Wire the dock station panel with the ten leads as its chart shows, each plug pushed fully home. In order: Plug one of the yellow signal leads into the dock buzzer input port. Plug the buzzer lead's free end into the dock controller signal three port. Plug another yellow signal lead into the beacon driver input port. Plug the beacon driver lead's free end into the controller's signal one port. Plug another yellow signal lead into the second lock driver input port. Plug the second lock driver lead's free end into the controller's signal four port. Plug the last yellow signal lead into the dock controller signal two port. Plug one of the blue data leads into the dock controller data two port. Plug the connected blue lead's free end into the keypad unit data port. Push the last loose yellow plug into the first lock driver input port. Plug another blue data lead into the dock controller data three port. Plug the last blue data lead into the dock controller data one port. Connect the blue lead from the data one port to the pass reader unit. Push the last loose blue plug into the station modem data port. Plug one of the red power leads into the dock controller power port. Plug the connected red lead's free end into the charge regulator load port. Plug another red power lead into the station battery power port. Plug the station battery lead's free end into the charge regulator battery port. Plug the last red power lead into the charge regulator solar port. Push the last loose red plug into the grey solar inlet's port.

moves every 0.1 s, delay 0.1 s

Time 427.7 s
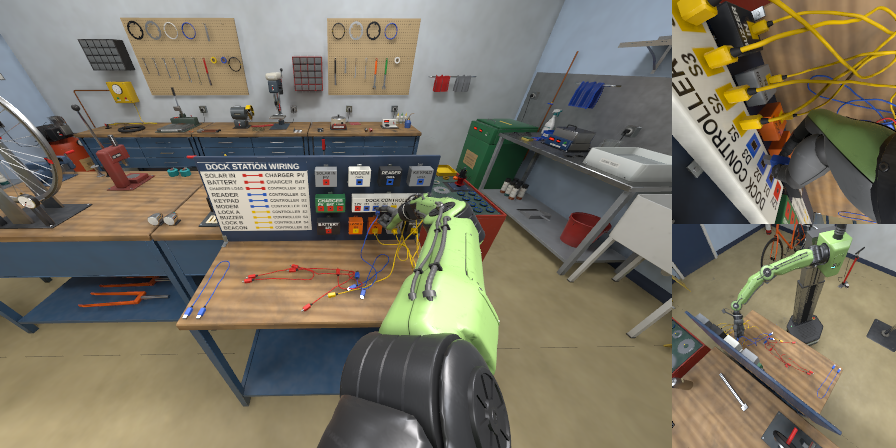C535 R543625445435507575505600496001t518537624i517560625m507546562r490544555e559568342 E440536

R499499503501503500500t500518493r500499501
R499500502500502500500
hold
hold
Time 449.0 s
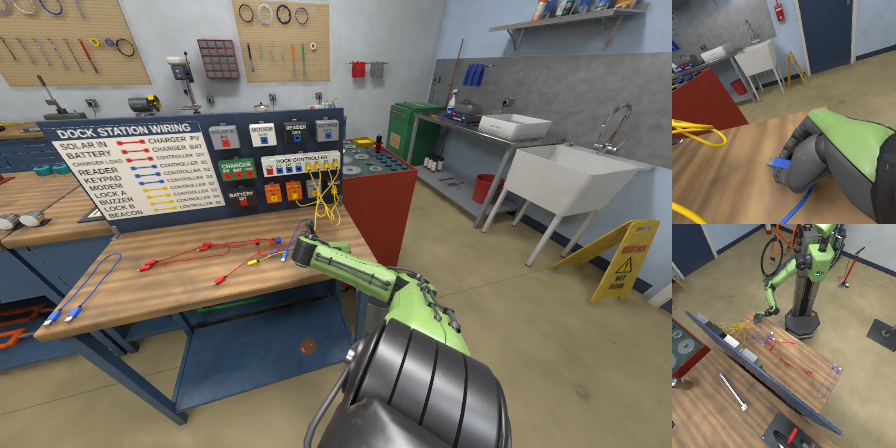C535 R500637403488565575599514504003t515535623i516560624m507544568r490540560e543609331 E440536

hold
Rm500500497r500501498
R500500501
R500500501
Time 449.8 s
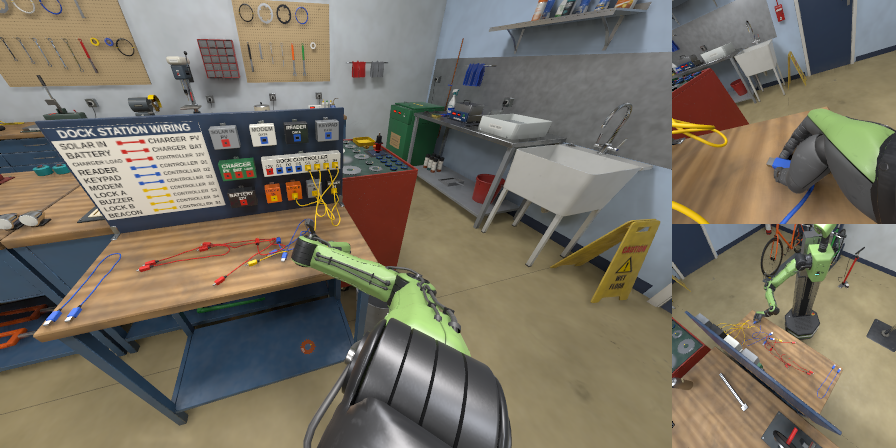C535 R500636403488566575599514504003t515535623i516561624m507545563r490543556e543609331 E440536

Rt500499500i500501500m500499501r500499500
Rt500498500i500502500
R500501500t500498500i500503500
Ri500502500
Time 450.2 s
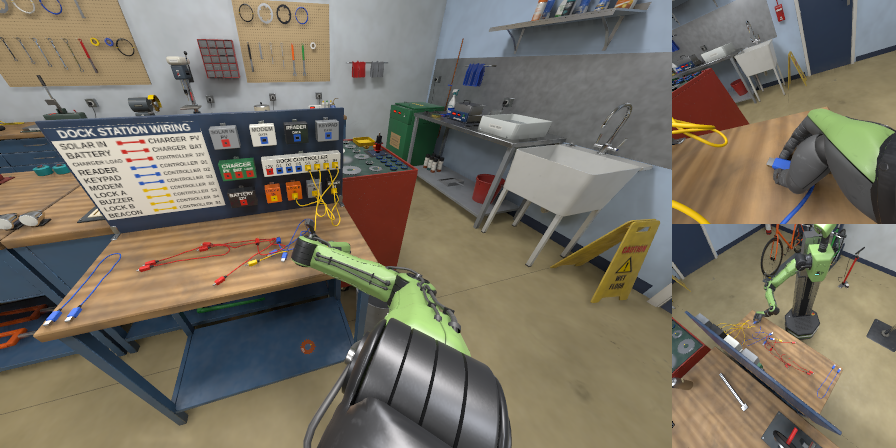C535 R500636403488566575599514504006t514532623i516562624m507544564r490542556e543609331 E440536

hold
hold
R500503498t501496501i499504501m500500508r500498508
R500504496t501502500i499501500m499500510r500498510
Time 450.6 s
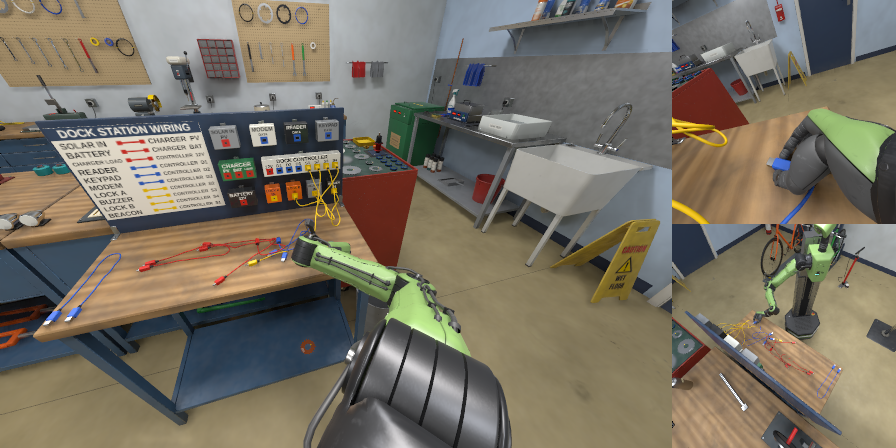C535 R500637403488566574599514504007t515531623i516562624m507544564r490542556e543609331 E440536

Rt501512497i500492498m499500506r500499506
Rt502523493i502483494m500500498r500501499
Rt503524491i503479492m500500497r500500497
Ri503479491m500500497r500500497
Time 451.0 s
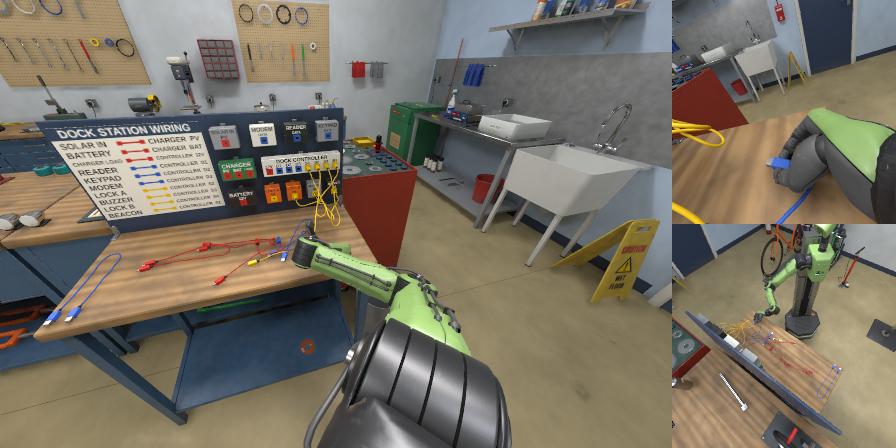C535 R500637402488565575599514504002t515535623i517561624m506543570r490541562e544610331 E440536

R499503500t503522491i502478491m500500497r500500497
hold
Ri503479491m500500497r500501497
hold
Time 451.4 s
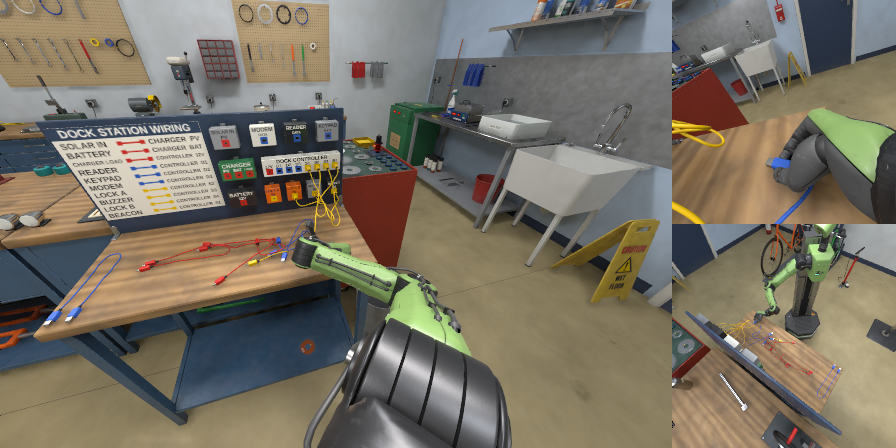C535 R500637402488565575599514504002t515534623i516560623m506544567r490541559e544609331 E440536

Rm500500497r500501498
hold
hold
Ri498479490m500501499r500501499
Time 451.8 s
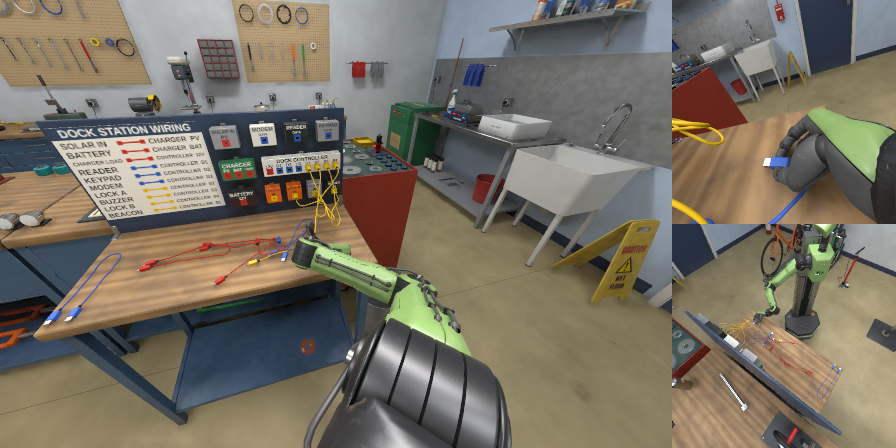C535 R500637402488566574599514504002t516535623i522560624m506544564r490542557e544610331 E440536

R499498502
R496488504502499500500t503521491i494479490m500501499r500501499
R494475507504497500500t504520492i488486494
R490461511506494499500t507513496i488492497
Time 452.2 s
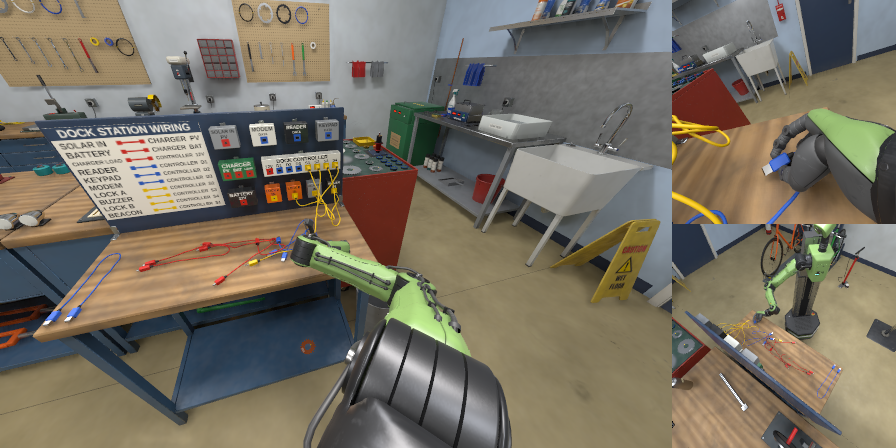C535 R499634403487564575599514506000t509541620i530555623m506545563r490543556e543609331 E440536

R488455517507491498500t508503500i490496498
R487456524510487497500t509504500i497491497
R487461529511483496500t507509498i500487496
R488466531511481494500t505514496i502484495
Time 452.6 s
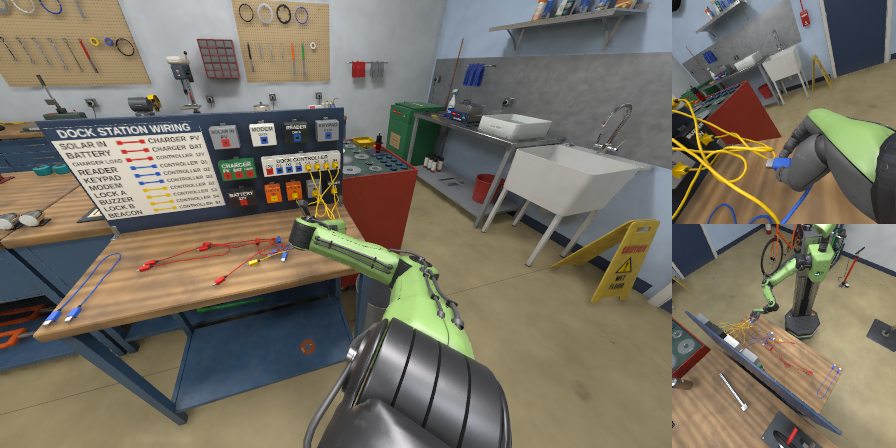C535 R493615412476555580597509523002t513536623i516562625m506545562r490543555e544601337 E440536

R491467527510483491500t504518493i503481493
R501463513505493489500t505521492i504478492
R510462500501504489500t504522491i503478491
R512472493499507492500t504514496i501486495
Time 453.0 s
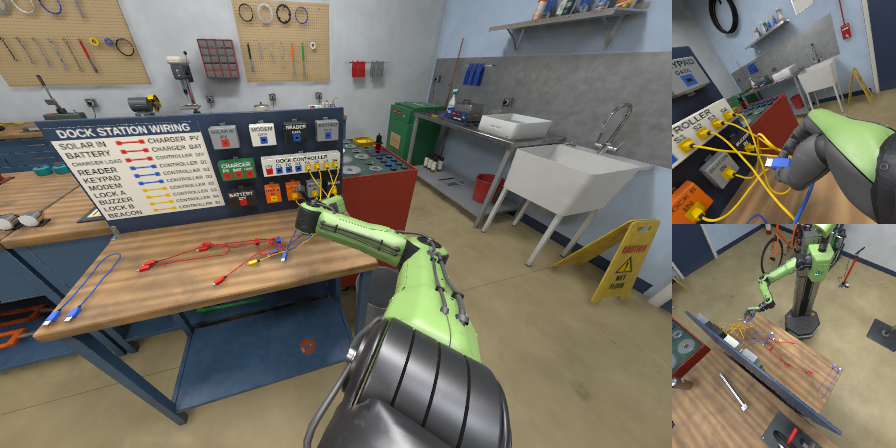C535 R491599420470551580592492539002t513536623i518561625m506545562r490543555e548590341 E440536

R510485492498507496500t504513496
R506494495t504515495i502485495
Rt504512496i502489496
hold
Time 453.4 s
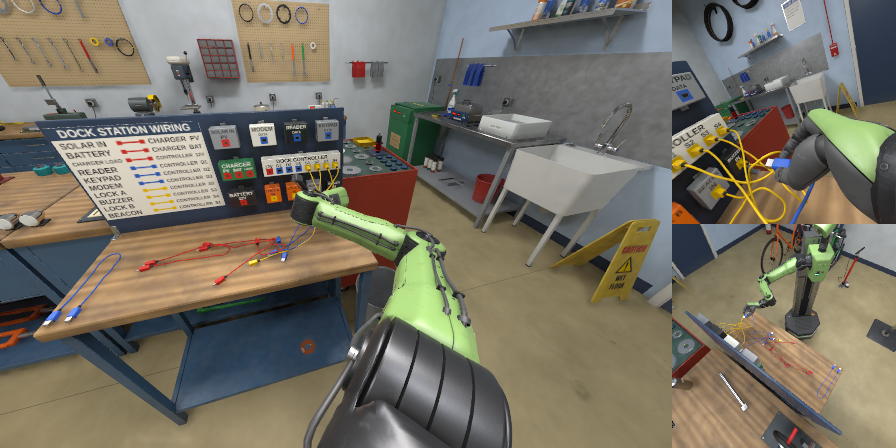C535 R495593418479554581594488532003t513535624i515561625m506545562r490543555e546588342 E440536

hold
hold
hold
hold
B506500503
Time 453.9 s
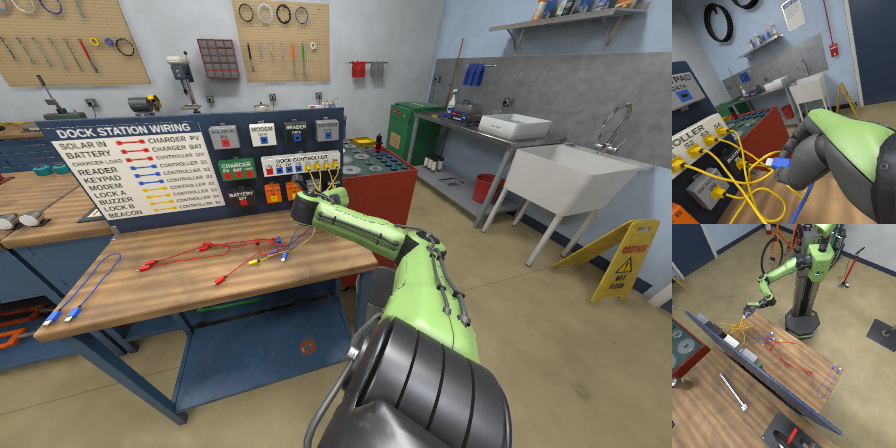C535 R495593418479554581594488532003t514535624i516561625m506545562r490543555e547588342 E440536

B518500509
B533500513
B546500514
B553500517
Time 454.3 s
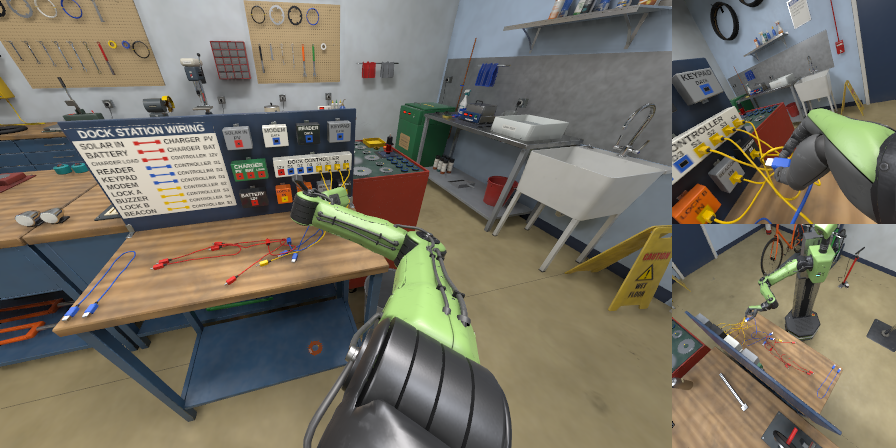C535 R495593418479554581594488532003t514535624i516561625m506545562r490543555e545588343 E440536

B555500520
B550500520
B541500517
R501499499500500500500 B528499511
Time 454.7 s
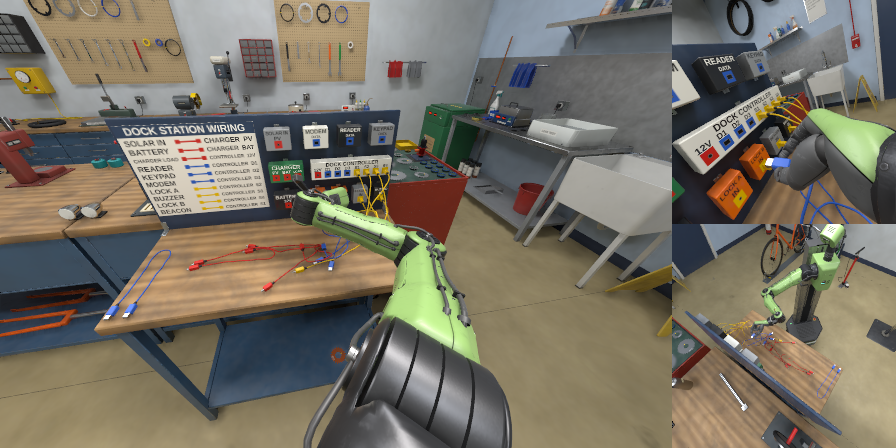C536 R495594418479554581594488532003t514535624i516561625m506545562r490543555e547588342 E440536

B513499503
hold
hold
hold
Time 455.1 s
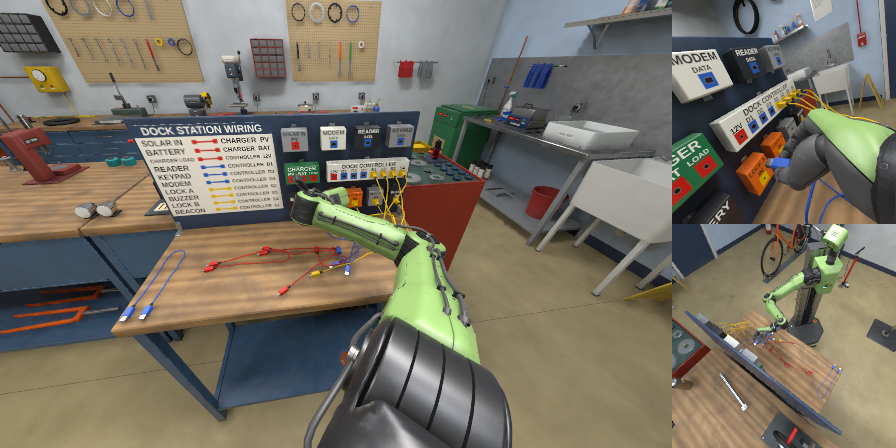C535 R496594418480555581594488532003t514535624i516561625m506545562r490543555e547588342 E440536

hold
hold
hold
hold
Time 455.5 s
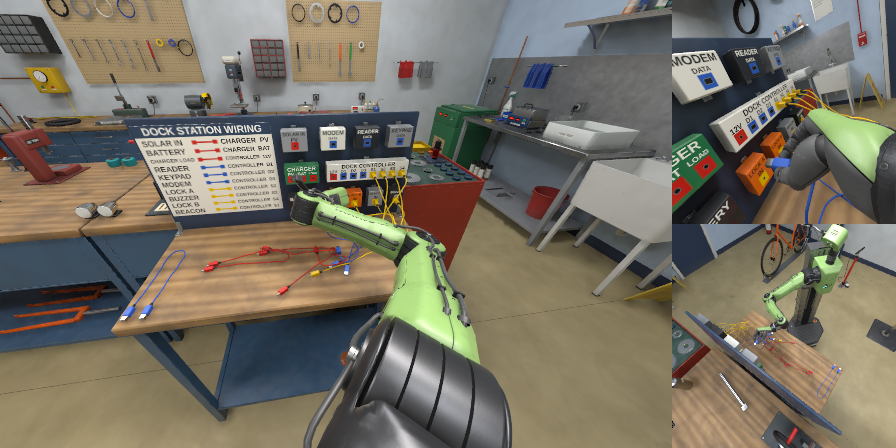C535 R495594418479555581594488532003t514535624i516561625m506545562r490543555e547588342 E440536

hold
hold
B500500500
hold
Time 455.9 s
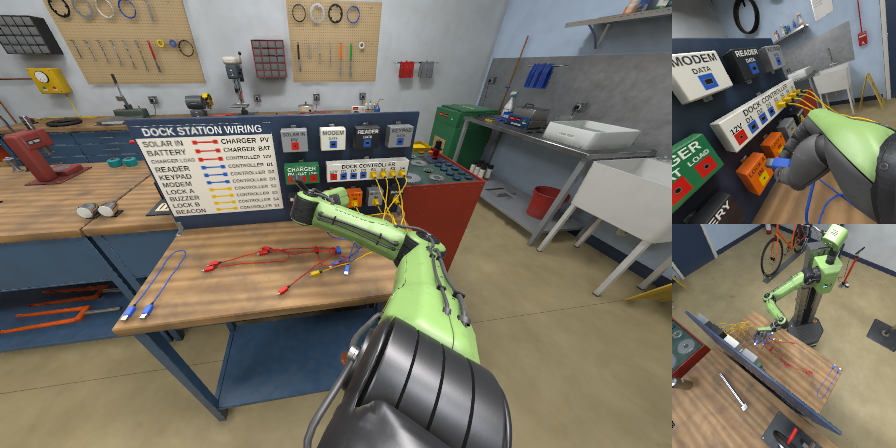C535 R495594418479555581594488532003t514535624i516561625m506545562r490543555e547588342 E440536

R501499502t503515495i502485495
R502498513499500501500t503519493i502481493
R507495524498502501500t504520493i503480493
R522488526495510500500
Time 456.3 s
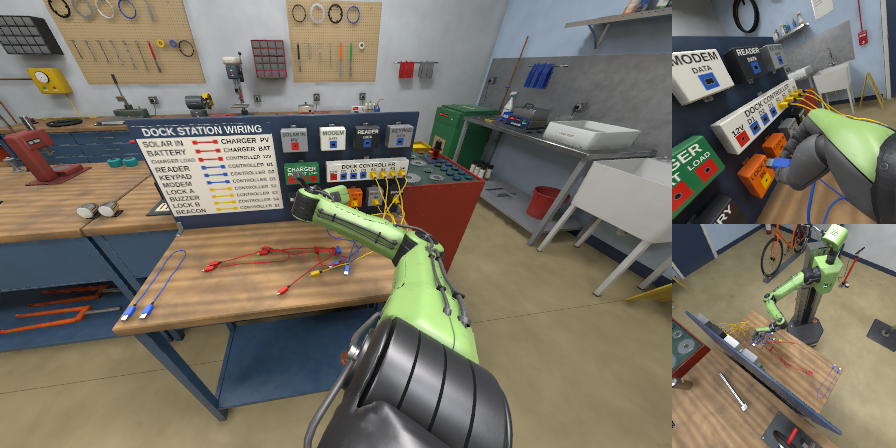C535 R496593422480555581594489532002t513536623i515561625m506545562r490543555e546588343 E440536

R538480524492517500500t505524490i504476490
R544478520489519502500t505528488i504472487
R542483518489516504500t507531485i502468483
R527494520493508504500t509534482i499466480
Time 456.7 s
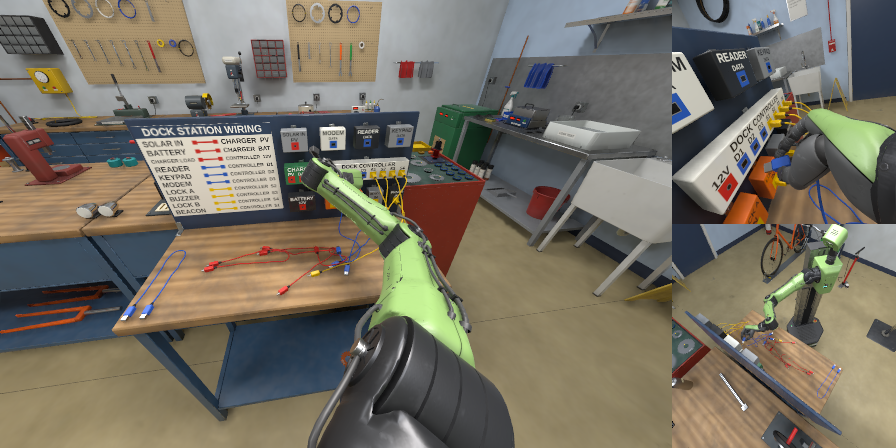C535 R512586433496566575599494511000t509539623i521560625m506545562r490543555e539585346 E440536

R511502520497501504500t513538479i505462477
R503503512500499502500t514539477i507460475
Rt516539478
Rt518536482i506465479
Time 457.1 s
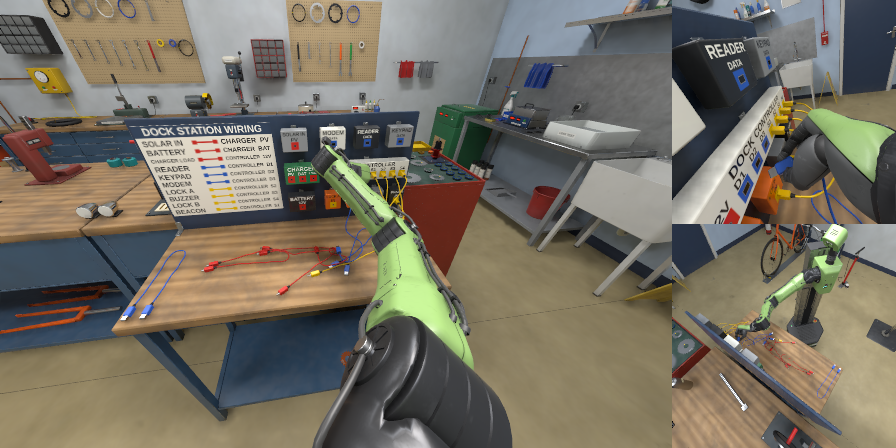C535 R517586439495569572600499508000t499541620i518556624m506545562r490543555e535583348 E440536

Rt521526490i504475486m500501499r500501499
Rt522511499i500496498
Rt522506502i499503503
Rm500499500
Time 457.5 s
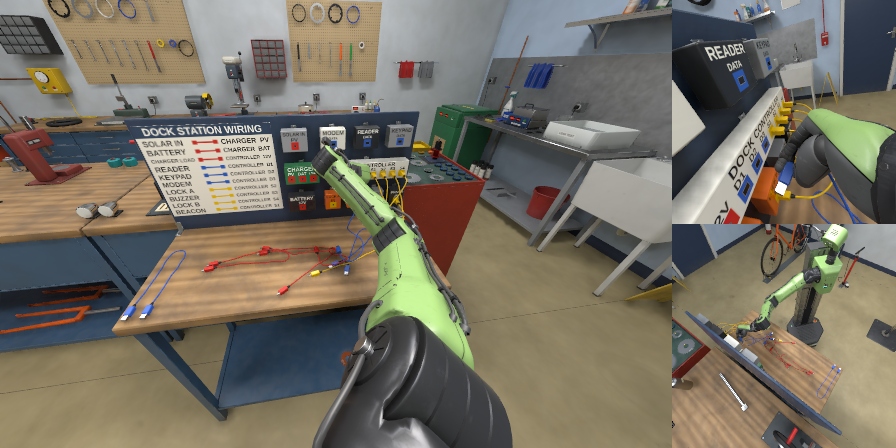C535 R517586439495569572600499508000t494552615i520541618m506546562r490544555e535583348 E440536

Ri499498499r500500501
hold
hold
hold
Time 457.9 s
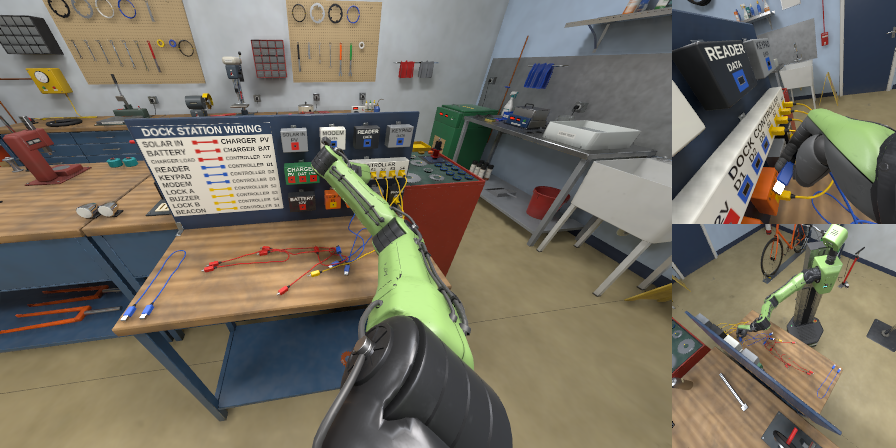C535 R517586439495569572600499508000t492549616i519541618m506546562r490544555e535583348 E440536

hold
hold
hold
hold
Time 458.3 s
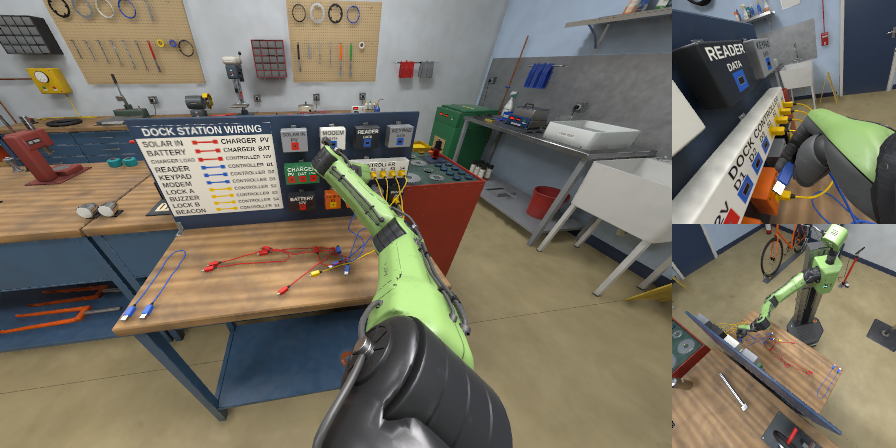C535 R517586439495569572600499508000t492549616i519541618m506545562r490544556e535583348 E440536

hold
hold
hold
hold
hold
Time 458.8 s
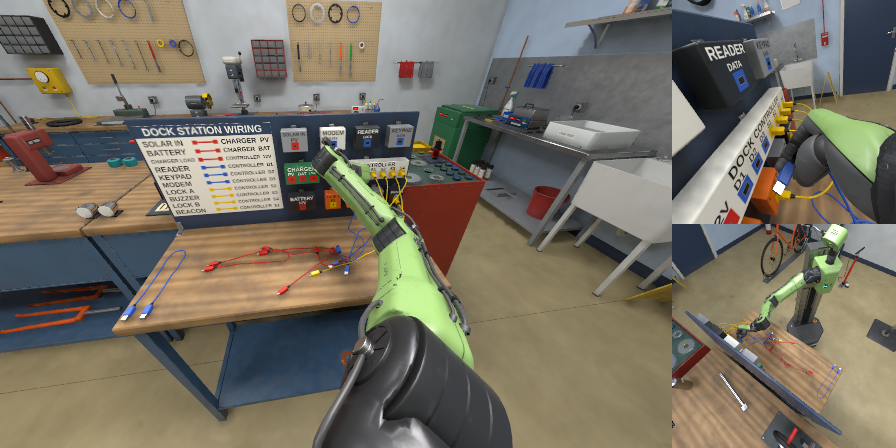C535 R517586439495569572600499508000t492549616i519541618m506545562r490544556e535583348 E440536

hold
R523497501505501489500
R545495503510502477500
R544490504512500473500t523510500i500498500m500500501r500499500
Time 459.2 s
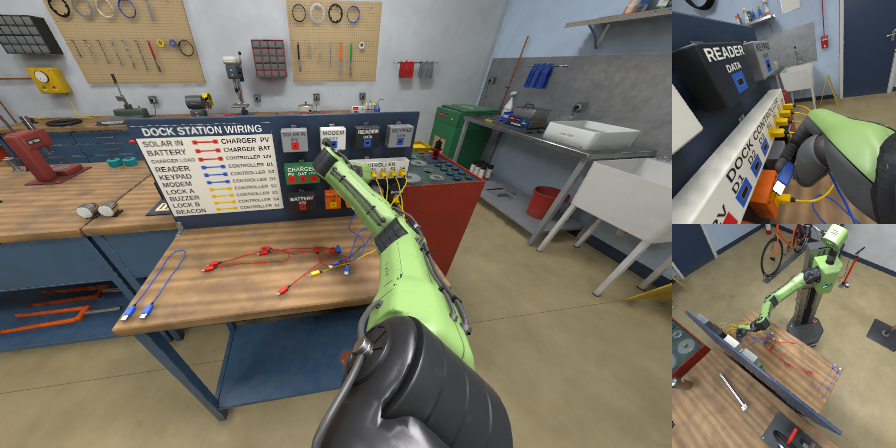C535 R521586439500567574599492507000t492549616i519541618m506545562r490544556e539582347 E440536

R528485504511496474500t524515497i501494497
R509484505510492474500t524520494i502489494
R491488505508487474500t525524490i503486490
R477497504505484474500t526528487i504482487
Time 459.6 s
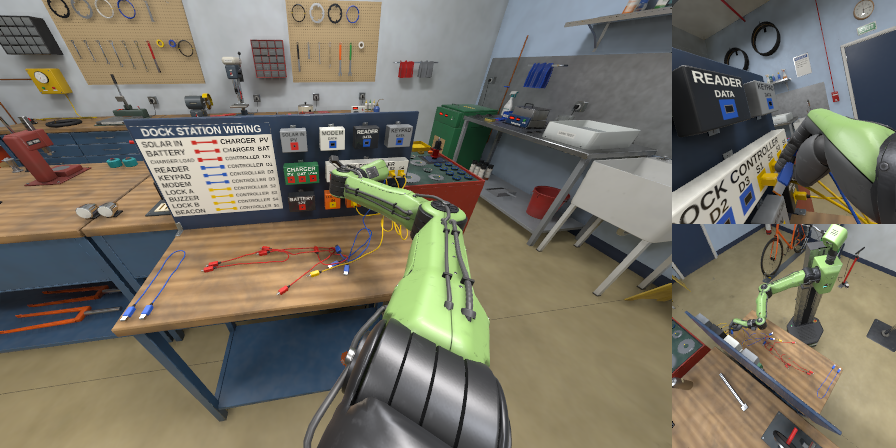C535 R535579442519548586588452507000t493550616i519540618m506546563r490543556e553567345 E440536

R463510502501481475500t526529485i504480485
R456520501498480478500i504482486
R470516502498487486500i503487490
R489506504498494495500t513519488i500502503
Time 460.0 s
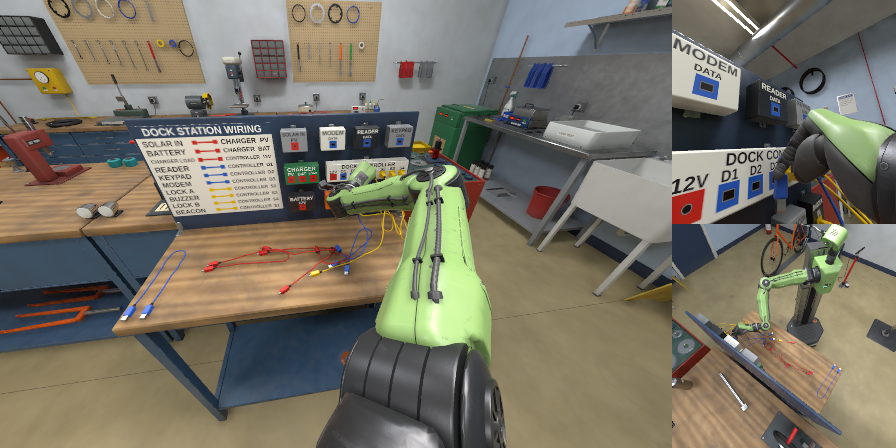C535 R520582443510538592560424525000t506559615i523523606m507548563r490543556e547550347 E440536

R500501505t511518489i499504504
R502500503t506480511i494528519m500496511r500497511
R500500501
R499499500500500500500t505483509
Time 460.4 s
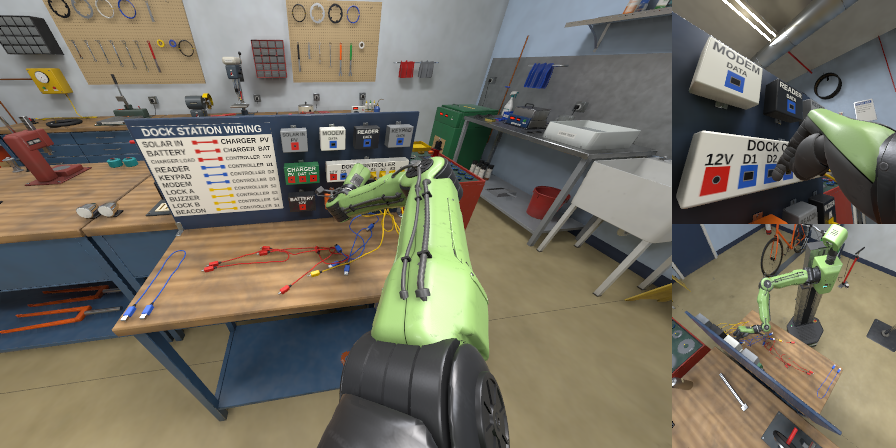C535 R518584445507539592555422530000t510559616i522527612m506547564r490542558e545549348 E440536

Rt506493503i498512505r500500502
Rt506493504i498512505
Rt506493503
Ri499511504
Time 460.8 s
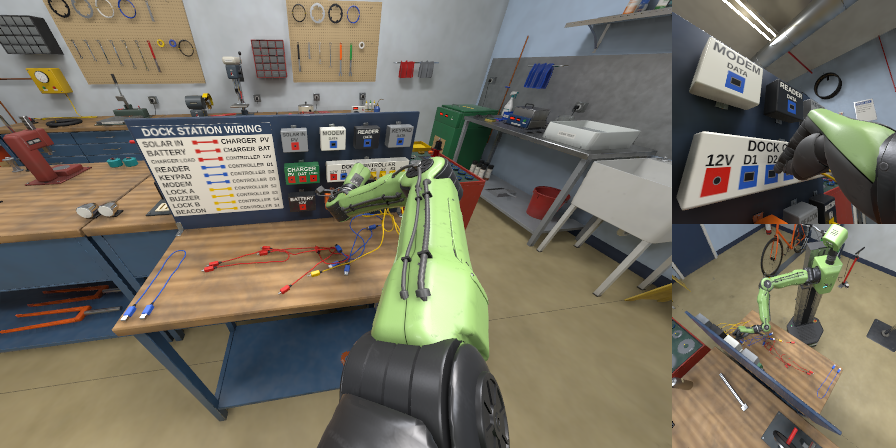C535 R518584445507539592555422530000t508550621i519540621m506544574r490540566e545549348 E440536

hold
hold
Rt506495502i500508503
hold
hold
Rt505495502i500508503
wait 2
Rt504495502i500507503
Ri501507503
hold
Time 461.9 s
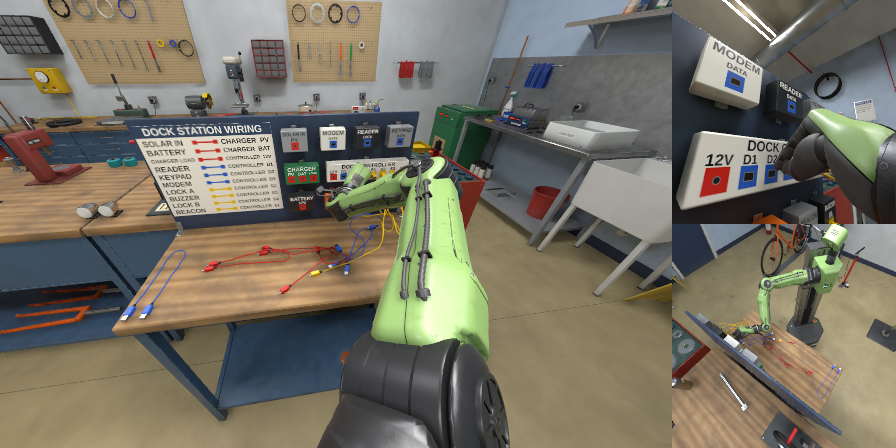C535 R518584445507539592555422530000t508548622i519545624m506544574r490540566e545549348 E440536

hold
R497498490500502501500t503500500i502502501m500500499r500500499
R493497481500504502500t503497500i502503501
R484507477496499507500t503487501i501511503m500499500
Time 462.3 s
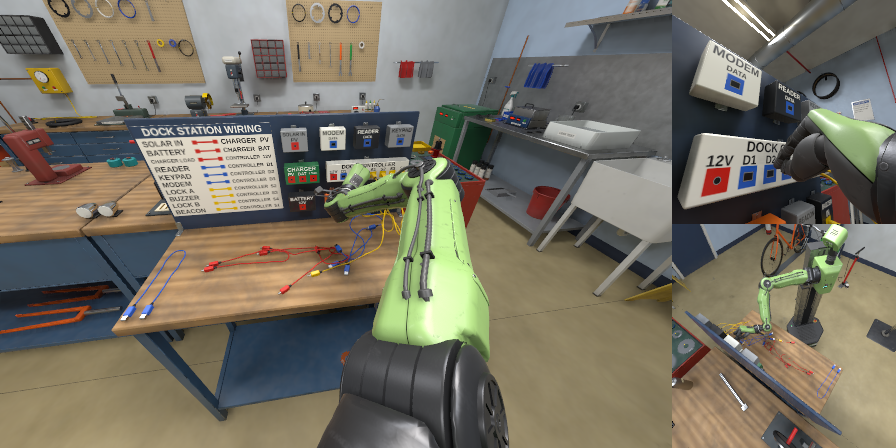C535 R517583442508540591556422529000t509548622i521546624m506544573r490540566e546549348 E440536

R475519476493493513500t502479502i499521503m500500501r500500501
R475529473492492515500t502479502i499523503
R480534471493494515500i498516500
R484534465493497515500t501495500i498507499
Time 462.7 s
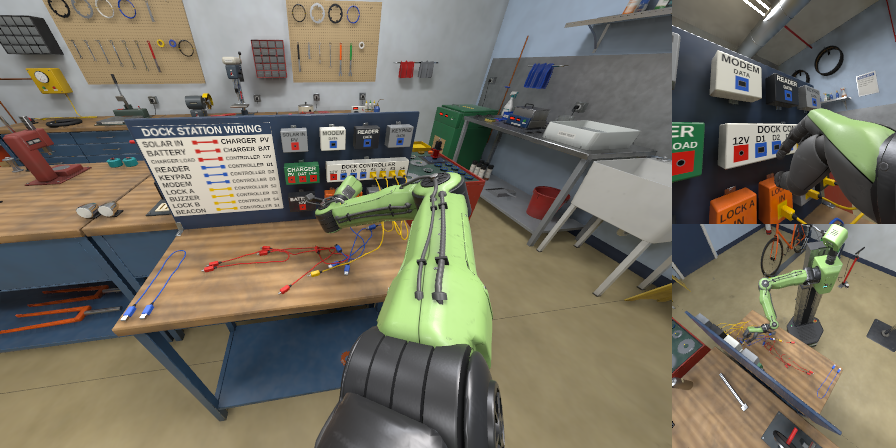C535 R507593431493549587566437540012t511527624i520565627m506544574r490540566e551555346 E440536

R487530460494500515500t502499500i498502499
R490526456495502514500
R492524454494503513500i498500500
R495522453494504513500t501500501i498500500
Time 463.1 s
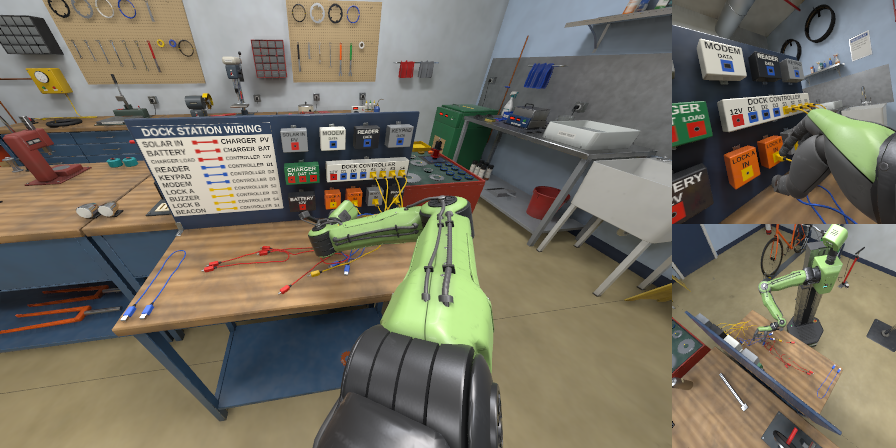C535 R501606412482553583578457545017t513525624i518569626m506544574r490540566e556566344 E440536

R499523453494505513500
R505527458493507511500
R510531465493508510500t501500500i499499499
R512528479494507506500
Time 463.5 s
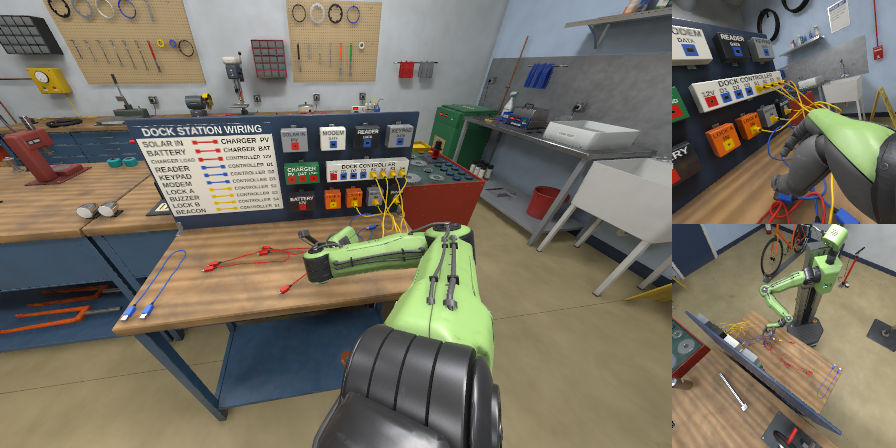C535 R502617393479558579588477541017t514525624i516569626m506544574r490540566e559579339 E440536

R512522492496505502500
R507513498
hold
hold
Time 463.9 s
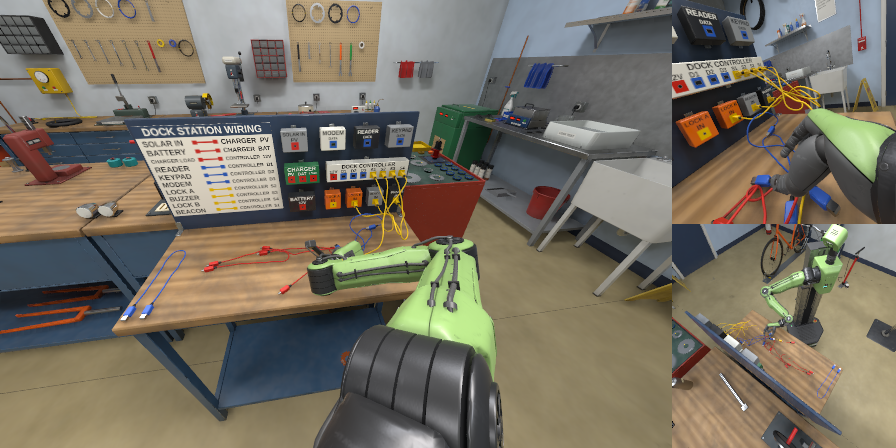C535 R506625389481561577591482536016t514525624i516568625m506544574r490540566e562586335 E440536

hold
hold
hold
R499500501
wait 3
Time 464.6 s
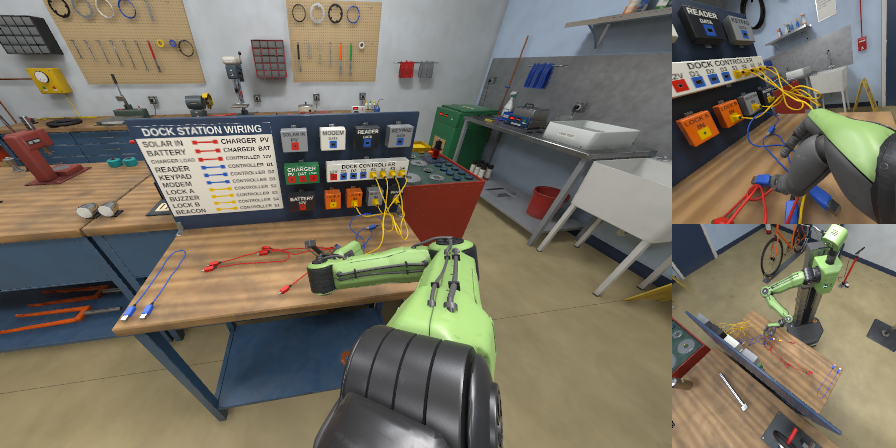C535 R506625389481561577591482537016t514525624i516568625m506544574r490540566e562586335 E440536

R499504503499499500500
R499509508499498501500
R499514512499497503500
R499516513498497503500
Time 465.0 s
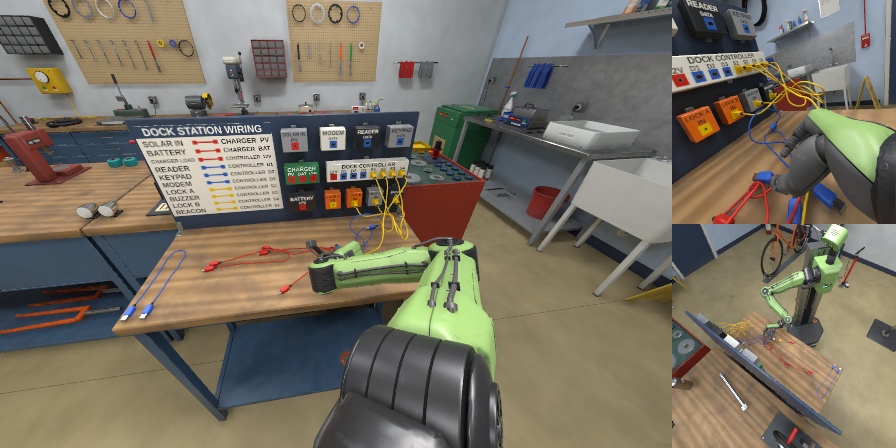C535 R505628392479561576591484539016t514525624i516568625m506544574r490540566e562587335 E440536

R499517514498497503500
R498515514498497503500
R498512513498498502500
R498509512498498501500
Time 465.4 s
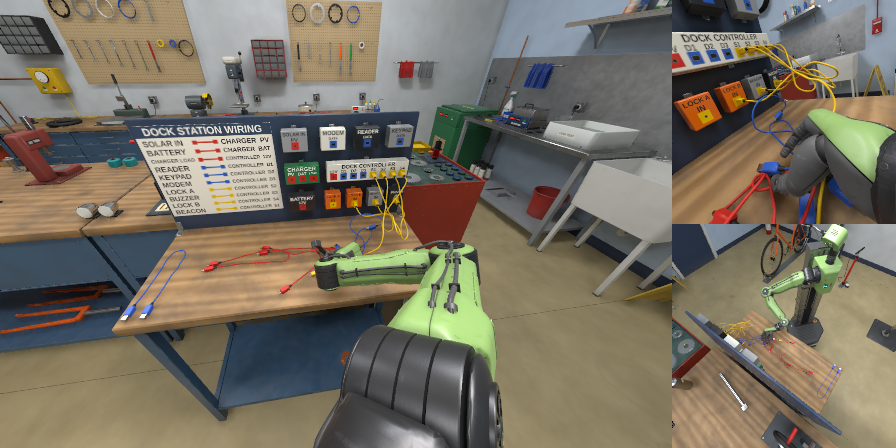C535 R505634398473563573590489543016t514525624i516568625m506544574r490540566e562588334 E440536

R498506510
R498504507499500500500
R499503505t499500500
R500502503500500500500
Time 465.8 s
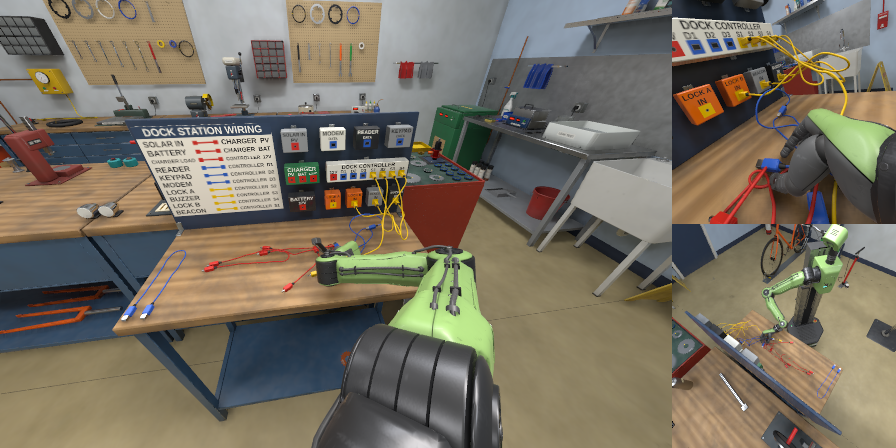C535 R503636402471564571589491544015t517526624i516568625m506544574r490540566e561591334 E440536

hold
Rt497498501
hold
Rt496497501r500501500
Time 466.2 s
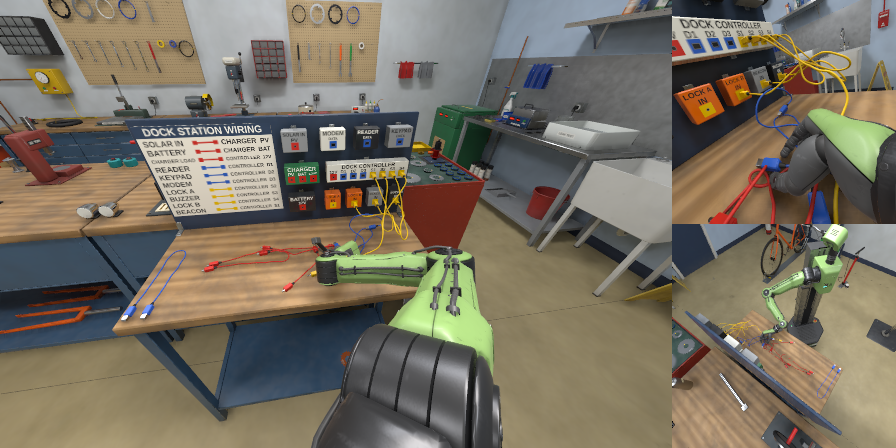C535 R503637402471564571589491545014t517527624i516568625m506544574r490540566e561592334 E440536

hold
Rt495496500
hold
R501499501
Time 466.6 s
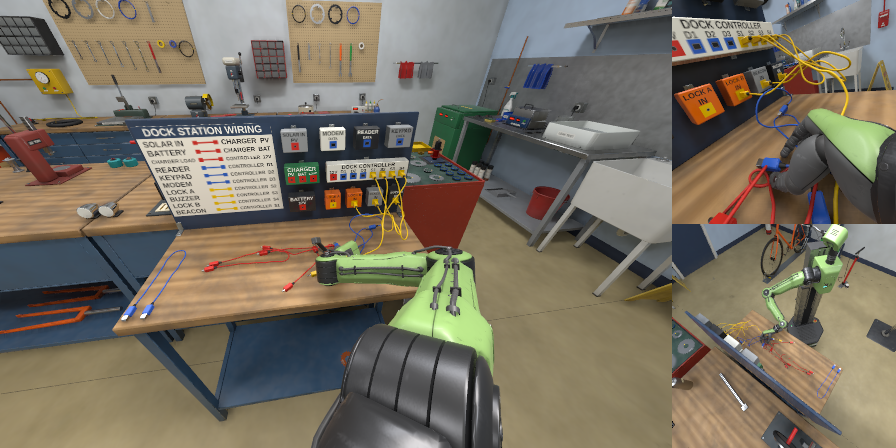C535 R503636402471564571589491545014t517527624i516568625m506544574r490541566e561592334 E440536

R500498501500502500500t494495500
R499498502499505502500r500499500
R499500503499508503500t498498500i499499500
R500502504498508503500t501507499i500493499m500500499r500500499
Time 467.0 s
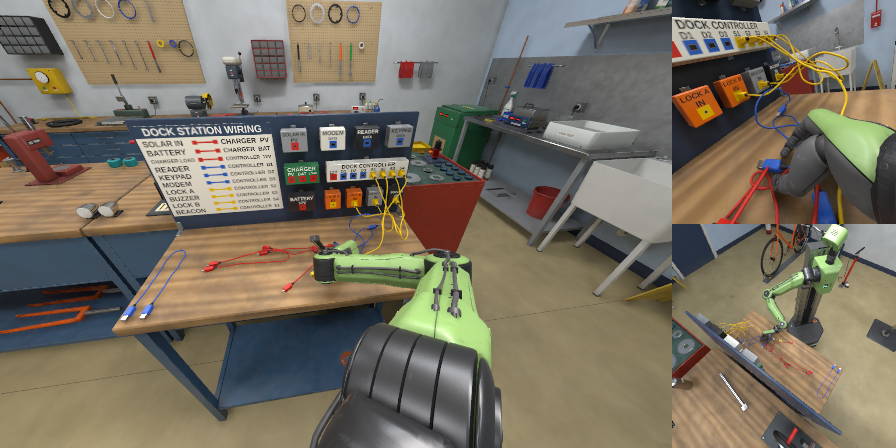C535 R503636402473564572591493540016t513525624i516568625m506544574r490540566e560594333 E440536

R500503504498506503500t503518496i502484496m500500497r500500497
R500502502499504502500t503527491i504476491m500500497
R501501501t503524492i504479492m500500497r500500497
Rt501513496i502488496m500500497r500500497
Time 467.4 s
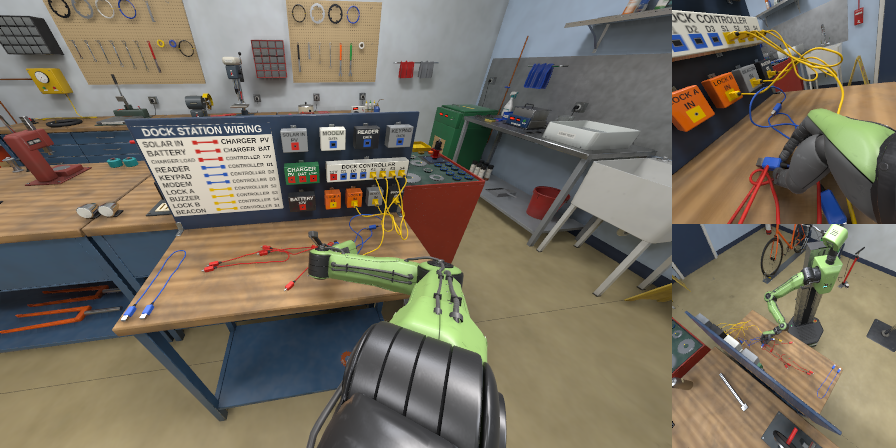C535 R502637403477565573594497533003t516534622i516560624m506544571r490541563e556599332 E440536

Rt501510497i500491497m500500497
Rt501515495i500486495m500500497r500500497
Rt502523491i503478490m500500497
Ri504477490m500500497r500501497
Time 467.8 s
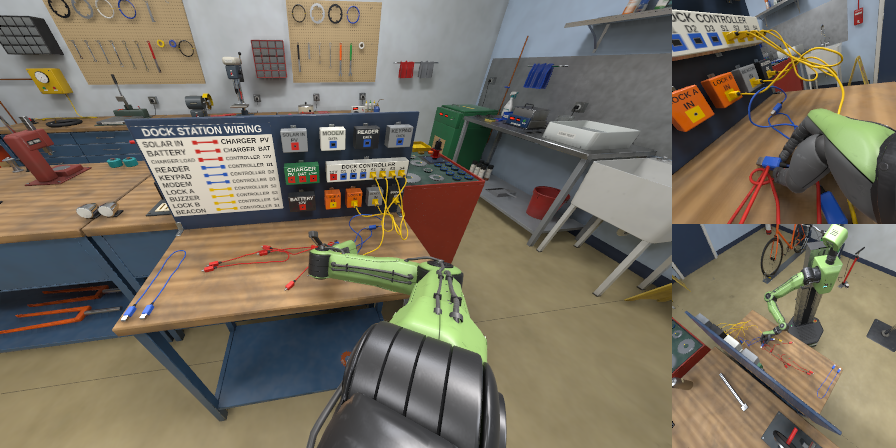C535 R503637403477565573594497533003t516534623i516560624m507544568r490541560e556600332 E440536

Rt502523491m500500497r500501497
Rt502523491m500500497
Rm500501498r500501498
Rt502519492i503481492
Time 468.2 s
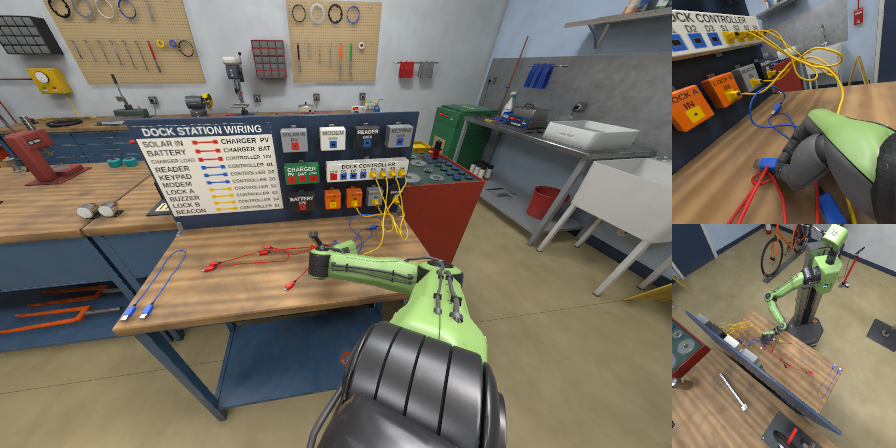C535 R503637403477565573594497533000t516541622i516555623m507544564r490542557e556599332 E440536

Rm500501499
Ri502480491
hold
Rt503520492i498481491
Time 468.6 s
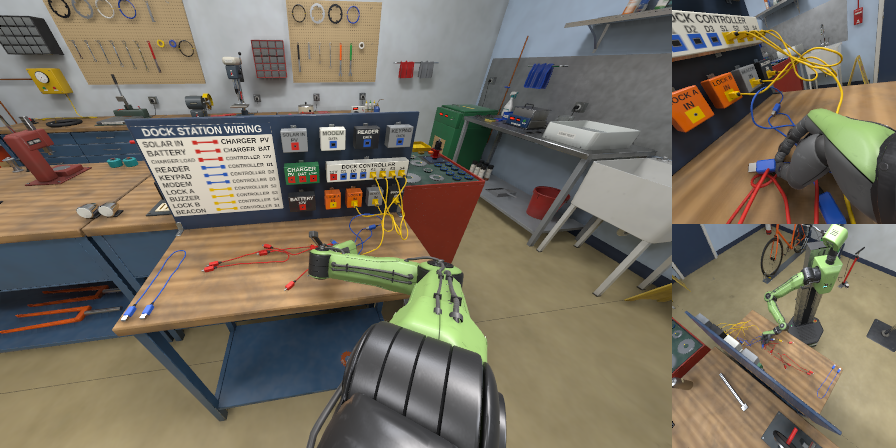C535 R503637404477564573594497533000t515541622i522554623m507545563r489543556e556599332 E440536

Rt503520491i499480490
hold
Rt504521490i502478489
hold
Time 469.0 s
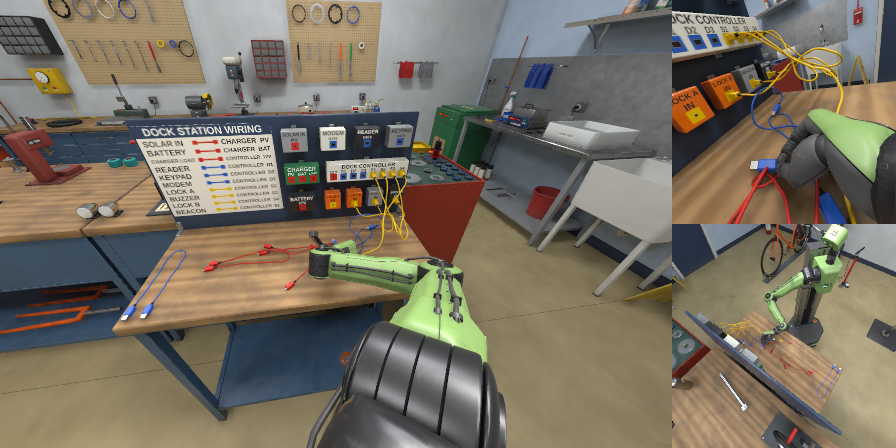C535 R503636404477564573594497533000t514542622i518554624m507545563r489543556e556599332 E440536

hold
hold
hold
R499496500500500499500
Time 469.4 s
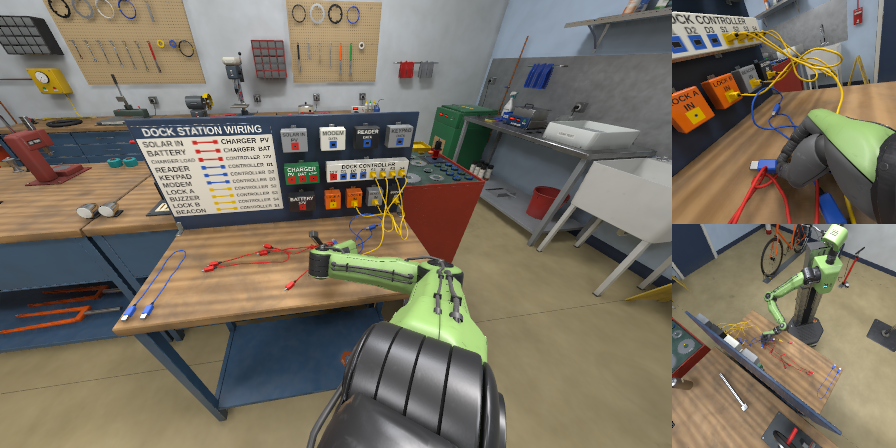C535 R503636404477564573594497533000t514542622i518554624m507545563r489543556e556599332 E440536

R498488501501501499500
R496479502503501499500t504519492i503481491
R496474502504501499500t504508498i501492497r500501499
R495472503505501500500t505510497i501490496
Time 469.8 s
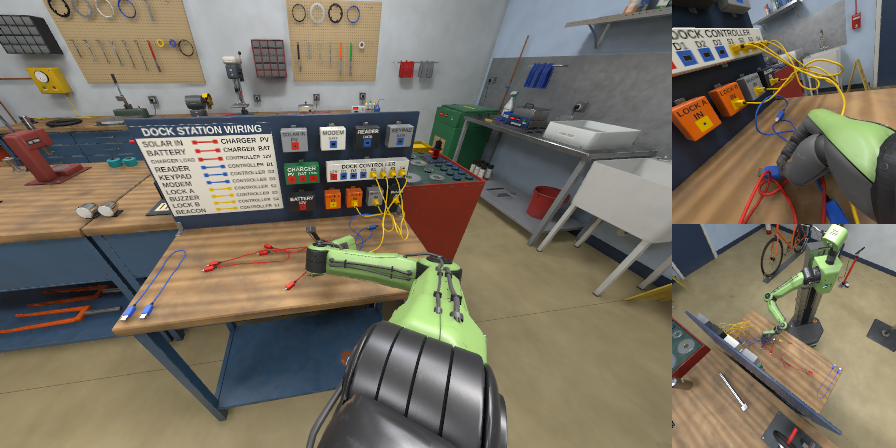C535 R502630404478562575595495532000t511544621i517550623m507545563r490543556e556598333 E440536

R493473505505500502500t504499503i499503503m499498512r501497510
R495483504i500502502
Rt504500502i500499501
Rt503507498i501491497m500501502r500500502
